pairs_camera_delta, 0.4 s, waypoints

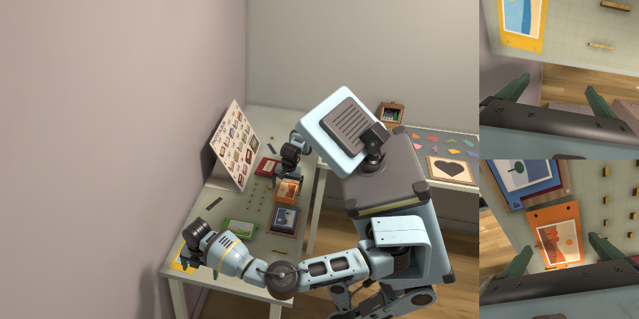R 220 132 1748, 0 79 62, -96 -18 23, 110. L -140 398 1329, -1 78 62, 94 21 -25, 108. Base. Camera 1222, 0 -79 -61

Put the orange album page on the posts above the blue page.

R: position x=+0 y=+20 z=+14 rotation rx=-0.3 ry=+0.7 rz=+0.0 | L: position x=+0 y=+0 z=+0
